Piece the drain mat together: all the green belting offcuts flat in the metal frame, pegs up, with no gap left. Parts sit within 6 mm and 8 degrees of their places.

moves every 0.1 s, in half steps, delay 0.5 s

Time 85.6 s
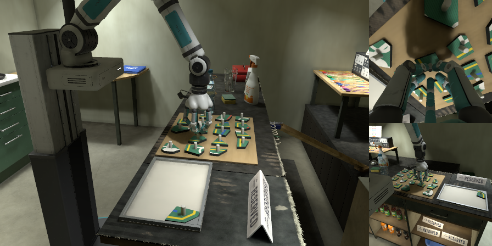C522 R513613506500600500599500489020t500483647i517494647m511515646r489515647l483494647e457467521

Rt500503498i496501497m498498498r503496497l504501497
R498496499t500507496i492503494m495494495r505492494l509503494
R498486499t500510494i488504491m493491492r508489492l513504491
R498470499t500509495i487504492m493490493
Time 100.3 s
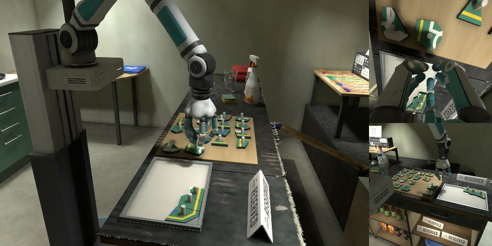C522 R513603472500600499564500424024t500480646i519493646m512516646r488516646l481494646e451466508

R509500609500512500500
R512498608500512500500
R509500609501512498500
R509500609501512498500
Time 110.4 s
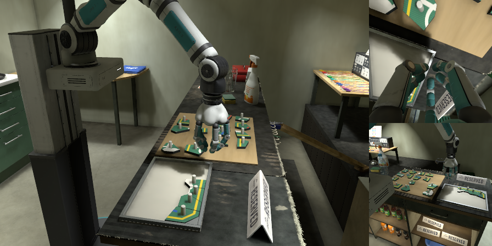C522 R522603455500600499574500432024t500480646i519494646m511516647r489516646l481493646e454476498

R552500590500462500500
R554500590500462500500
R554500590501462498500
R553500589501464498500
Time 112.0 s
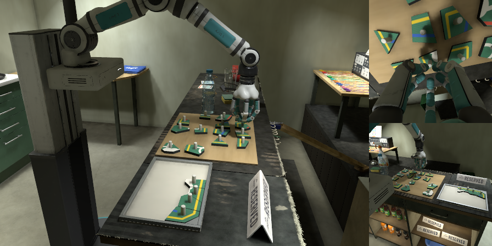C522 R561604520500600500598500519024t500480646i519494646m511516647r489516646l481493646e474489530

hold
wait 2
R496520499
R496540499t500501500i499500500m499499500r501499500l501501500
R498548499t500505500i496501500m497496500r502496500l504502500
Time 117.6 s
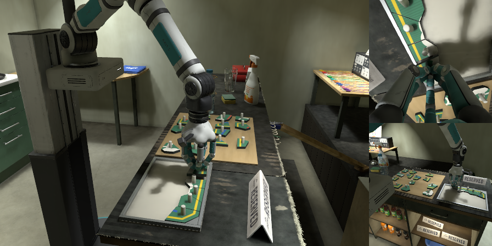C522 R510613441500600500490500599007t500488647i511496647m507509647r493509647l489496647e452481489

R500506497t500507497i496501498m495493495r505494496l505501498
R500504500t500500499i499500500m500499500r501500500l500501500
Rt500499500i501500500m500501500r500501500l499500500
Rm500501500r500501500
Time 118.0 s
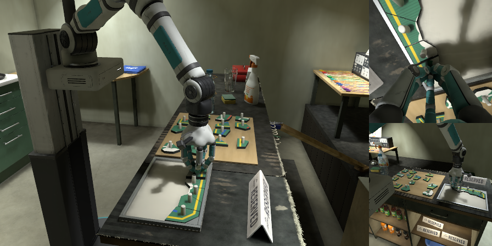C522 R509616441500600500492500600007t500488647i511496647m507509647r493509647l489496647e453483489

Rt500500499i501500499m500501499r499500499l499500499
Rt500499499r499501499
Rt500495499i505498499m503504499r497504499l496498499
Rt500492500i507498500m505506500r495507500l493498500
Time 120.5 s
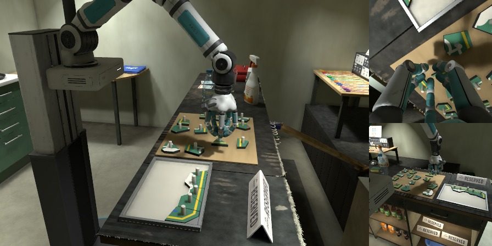C522 R535603486500600499515501599024t500480646i519494646m512516646r488516646l481494646e461475514

R549500590500512500500
R549500590501514498500
R549500590501514498500
R546500588501514498500
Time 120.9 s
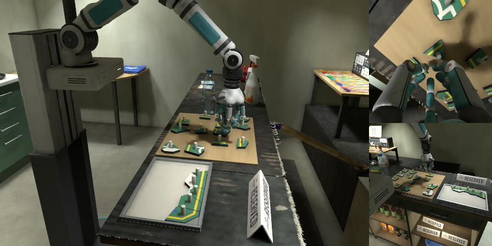C522 R544604504500600499523501597024t500480646i519494646m512516646r488516646l481494646e465477521

R542500582501512498500
R534500564501510498500
R523500541501506498500
R511498520501504498500
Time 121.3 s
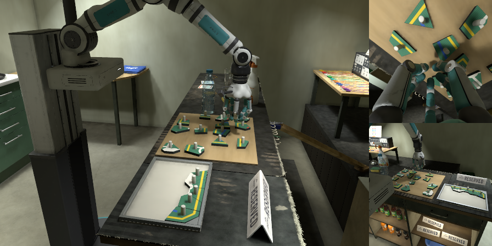C522 R556604524500600499533501594024t500480646i519494646m512516646r488516646l481494646e471483531

R502498507
hold
hold
hold
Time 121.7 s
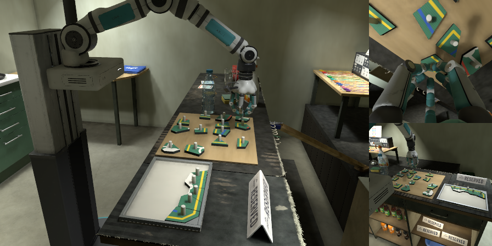C522 R565605541500600499541501591024t500480646i519494646m512516646r488516646l481494646e475492540

hold
R497496497
R497496495
R495498493
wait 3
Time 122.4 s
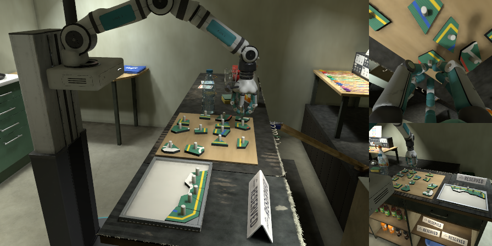C522 R565605542500600500542500591024t500480646i519494646m512516646r488516646l481494646e476492540

R498518499
R498538499502500501500t500501500i499500500m499499500r501499500l501500500
R498548499t500505500i496501500m497496500r503496500l504501500
R498544499500500500500
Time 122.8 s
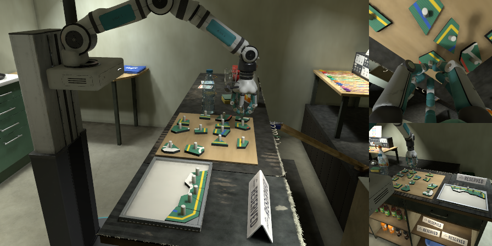C522 R565605542500600500542500591024t500480646i519494646m512516646r488516646l481494646e475492540

R497532497t500505500i496502500m497496500r503496500l504501500
R497518497t500505500i496502500m497496500r503496500l504501500
R497506497t500505500i496502500m497496500r503496500l504501500
Rt500505500i495501500m497496500r503496500l504502500
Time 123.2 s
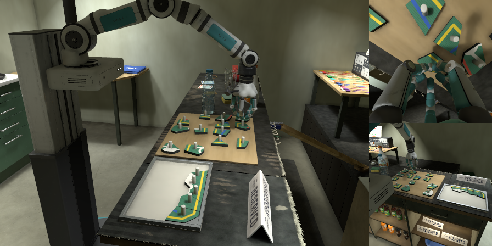C522 R565612542500600500542500591021t500482647i518494646m511515647r489515647l482494646e477497540

Rt500500499i495501500m499499500r500499500l504502500
Rt500499499i495501500r500500499l505502500
Rt500504498i497501498m497496497r503496497l503501498
R498486499t500508497i493502495m494492495r506492495l507502495
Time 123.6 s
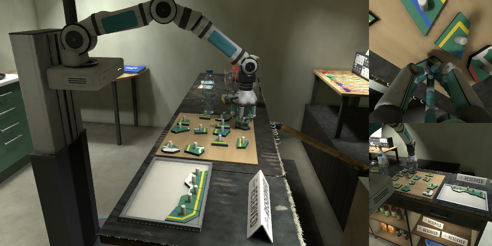C522 R565617542500600500542500591010t500488647i514496647m508511647r492511647l486495646e478500540

R497468497t500511495i488504492m491488492r509488493l511504492
R492446491500504500500t500511495i487504492m491487491r509487492l513504492
R484434478500510500500l512504493
R468442451500524500500
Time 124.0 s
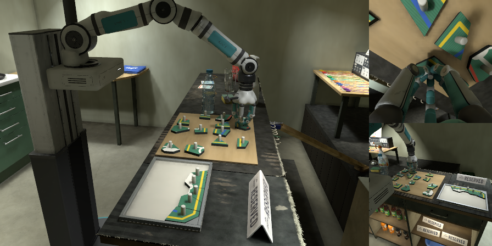C522 R565617542500600500542500591010t500487647i512496648m508511648r492511647l488496648e478500540

R451460425500538500500t500510494i488504493m491488492
R443478410500546500500
R440490405500550500500
R438498404500554500500
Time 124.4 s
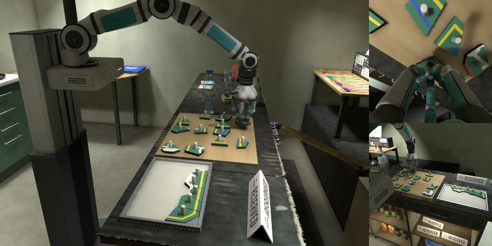C522 R564607540500600500545500589007t500489647i511496647m507510647r493510647l489496646e476493539

R438498404500554500500
R438496404500552500500
R438496404499552502500
R438498404499554502500
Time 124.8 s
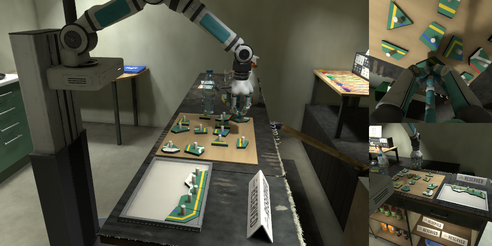C522 R553602522500600500571500570007t500489647i511497647m507510647r493510647l489496646e469481531

R438498404500554500500
R438498404500554500500
R438498404500552500500t500511494i489503493r509488491l511503494
R437498405499552502500
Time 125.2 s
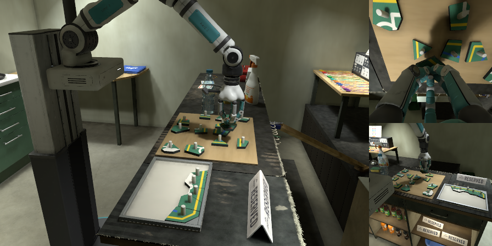C522 R541602501500600500593500537007t500489647i511497647m507510647r493510647l489496646e463475521

R437498405499552502500
R440502405500548500500
R441508409500540500500
R451526425500524500500
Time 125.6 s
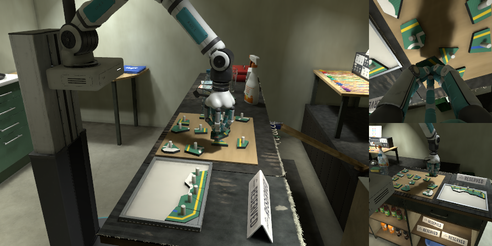C522 R528602480500600500600500497007t500489647i511496647m507510647r493510647l489496646e457471511

R464542444499512502500i490504494m491488491l510504494
R479544469
R492534491
R497516500498500499500
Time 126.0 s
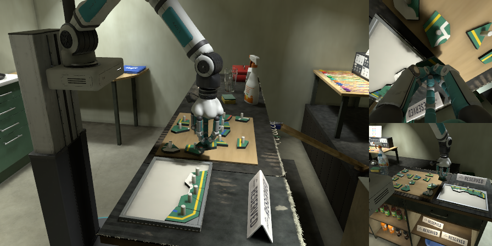C522 R515603460500600501593500462007t500489647i511496647m507509647r493510647l488496647e452471501

hold
hold
hold
hold
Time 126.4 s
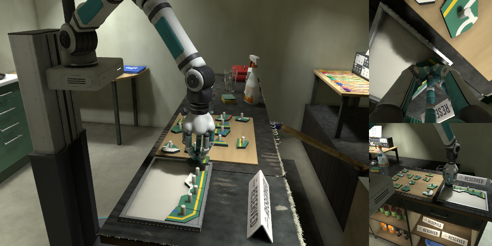C522 R510612451499600500590501457007t500489647i511497647m507509647r493510647l488496647e452477495

Rt500512493i491503495r510487491l510503494
R499498504
hold
R499498504
hold
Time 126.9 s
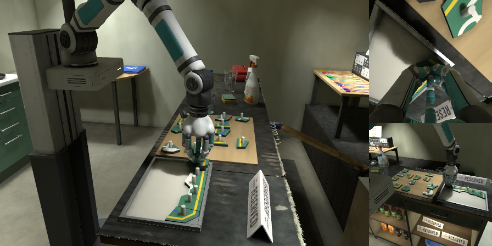C522 R510612451500600500590500457007t500489647i511497647m507509647r493510647l488496647e453477495

hold
hold
R497506500500498500500
R496512502500496500500
R496514502
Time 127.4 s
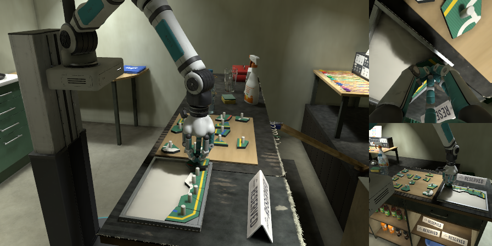C522 R510612452500600500590500457007t500489647i511496647m507509647r493510647l488496647e453477495

R497512500
R502510501
R503508503t500510495i493502497m493491494r508490493l507502497
R502506504t500503498i498501499m498497498r503497498l502501499
R499502502t500499500i501500500m500501500r499500500l499500500
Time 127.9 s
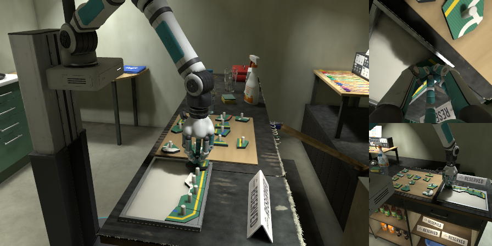C522 R510614452500600500591500459007t500489647i511496647m507509647r493510647l488496647e453478494

hold
Rt500499500m500501500r500501500
Ri501500499m500501499r500501499l499500499
Rt500497499i503499499m502502499r498502499l497499499
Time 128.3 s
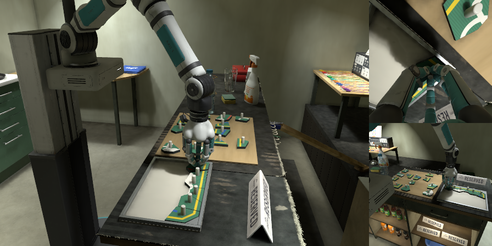C522 R511617452500600500591500459007t500489647i511496647m507510647r493510647l488496647e454480494

Rt500493499i507498499m504505499r496505499l494498500
Rt500493499m504505500l494498500
Ri504499500
Rt500499500m501502500l498499500
R499488502
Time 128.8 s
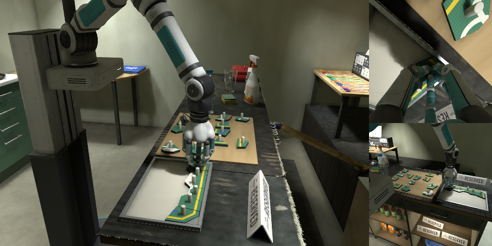C522 R511617452500600500591500459012t500486647i513496647m508512647r492512647l486496646e454480494

R499472502
R503452505
R509442514500496500500
R529446531500488500500
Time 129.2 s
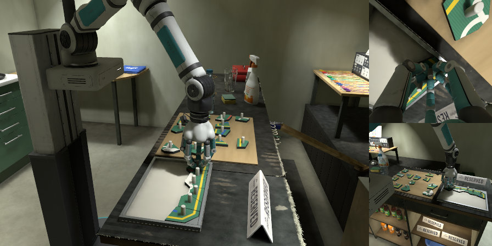C522 R511617452500600500591500459024t500480646i519494646m512516647r488516647l481494646e454480494

R547460549500480500500
R561478561500472500500
R567490566500466500500
R568498568500462500500
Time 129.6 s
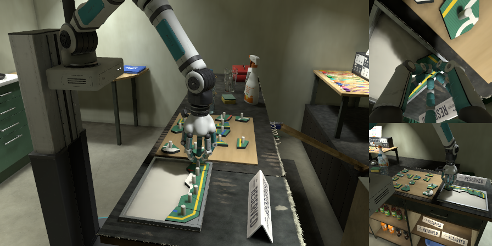C522 R512608453500600500592500460024t500480646i519494646m512516647r488516647l481494646e452475496

R568500568501462498500
R567502566501462498500
R567500566500462500500
R567502566500462500500
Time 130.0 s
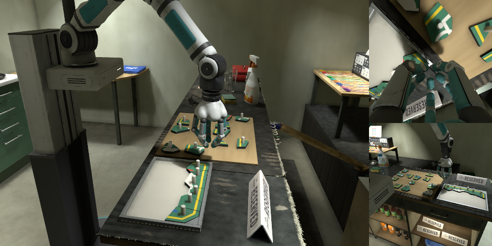C522 R524603466500600500598500479024t500480646i519494646m512516647r488516647l481494646e456474504

R567502566501464498500
R564502564501466498500
R556500557501468498500
R540500540500476500500
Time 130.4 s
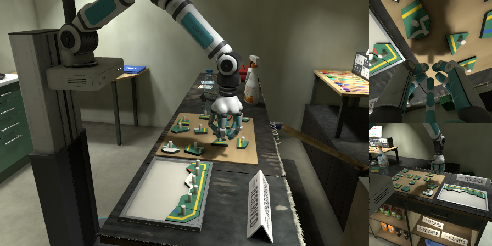C522 R539604480499600500600501508024t500480646i519494646m512516647r488516647l481494646e464480511

R523498525500486500500
R509498511501494498500
hold
hold
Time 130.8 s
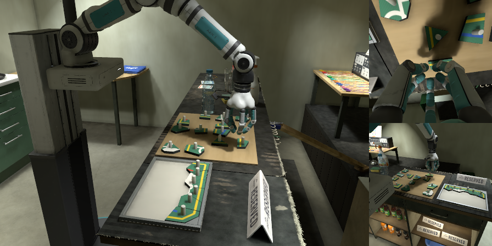C522 R553604494499600500594501533024t500480646i519494646m512516647r488516647l481494646e470487517

hold
hold
R497498497
hold
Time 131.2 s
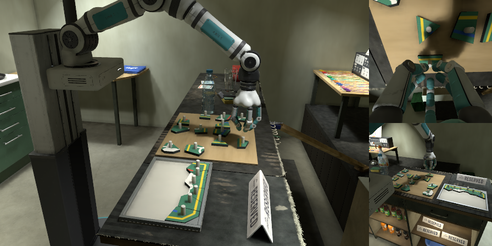C522 R557604498499600500592500539024t500480646i519494646m512516647r488516647l481494646e472489519

R497498497
hold
hold
hold
R497518500
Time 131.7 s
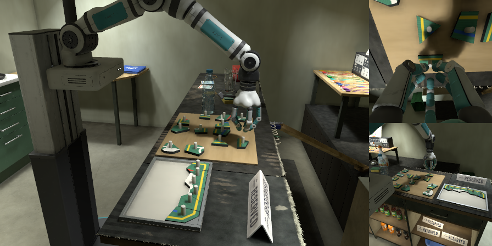C522 R557604497500600500592500539024t500480646i519494646m512516647r488516647l481494646e472489519

R497540500498500499500t500501500i499500500m499499500r501499500l501500500
R498550499t500505500i496501500m497496500r503496500l504501500
R498544499
R496532499t500505500i496501500m497496500r503496500l504502500
R497518500t500505500i496501500m497495500r503496500l504502500
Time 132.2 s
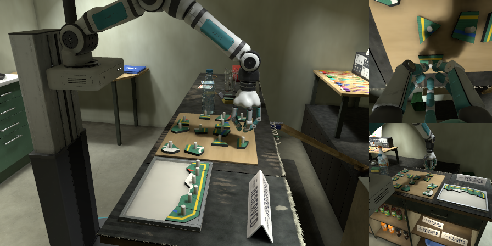C522 R557606497500600500592500539024t500480646i519494646m512516647r488516647l481494646e472490518

R498506499t500505500i496501500m497496500r503496500l504502500
Rt500505500i496501500m497495500r503495500l505501500
Rt500500499i495502500m500499499r501499499l505501500
Rt500499499i495502500l505501500
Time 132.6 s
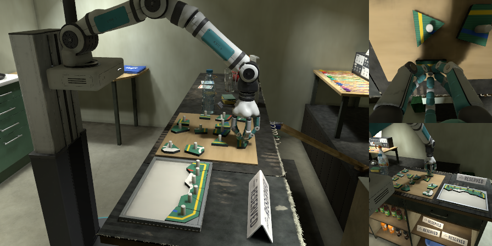C522 R557616497500600500592500539015t500485646i515495646m509513647r491513647l484495646e474496518

R497498500t500504498i497501498m497496497r503496497l503501498
R497488500t500508497i493502495m493491495r506491495l507503495
R496472499t500511496i489504492m491487493r509488493l512504492
R493450496500504500500t500511495i487504492m490487492r509487492l513504492
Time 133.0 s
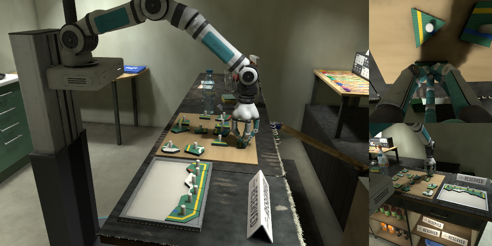C522 R557616497500600500592500539010t500488648i512496647m508510648r492511648l488496647e475496518

R484438491500510500500
R460442476500528500500
R438456459500546500500t500511494i488504493
R421474447500560500500
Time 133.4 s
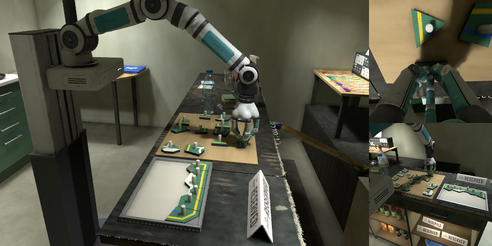C522 R557614497500600500592500539008t500489647i511496647m507510647r493510647l489496647e474495518

R413488445502570501500
R410496442502576501500
R410498442500576500500
R410498442500574500500
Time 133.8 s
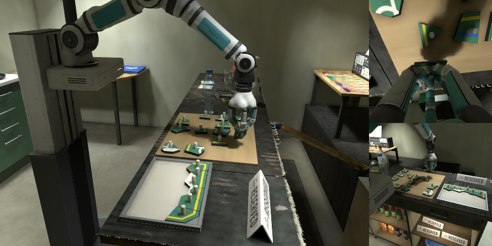C522 R549603492500600499598500520007t500489647i511496647m507509648r493510647l489496647e468483516

R411498444500574500500i489503493m490488490r509488491l512504493
R411498444500576500500
R410500445499574502500
R410504445499562502500
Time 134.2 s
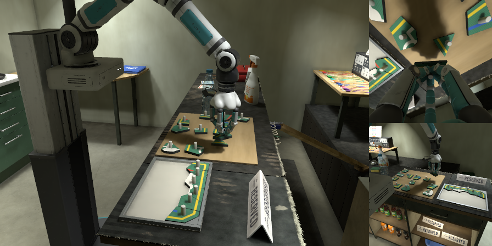C522 R533602481500600500596500473007t500489647i511497647m507509648r493510647l489496647e461475512

R416512448500548500500
R433530458500530500500
R454542471500514500500t500512493i489503494l511503493
R475542486
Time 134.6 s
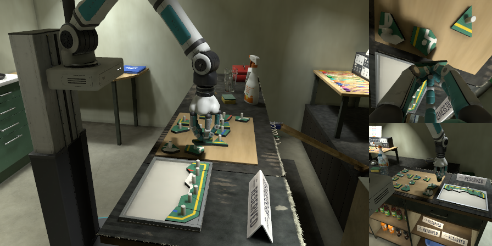C522 R512602467500600500562500421007t500489647i511496647m507509647r493509647l489496647e450467505

R490532496
R496516502499500502500
hold
R499496502
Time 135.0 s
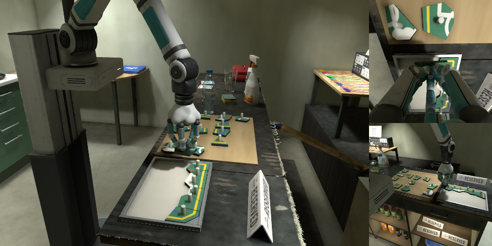C522 R497608458501600500540500408007t500489647i511496647m507509647r493509647l489496647e445467498

Ri490502494m490487491l510503494
hold
hold
R499498502
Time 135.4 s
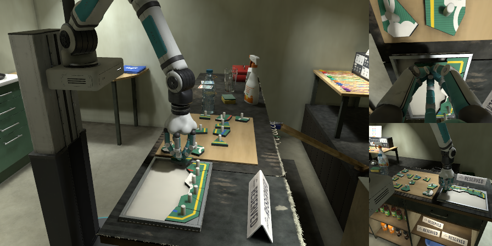C522 R496613457500600500540500408007t500489647i511496647m507509647r493509647l489496647e447469496

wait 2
R497504503500506500500
R499512504500510500500
R497514503
R499512502t500513492i491502495m490487490r510487491l509502495
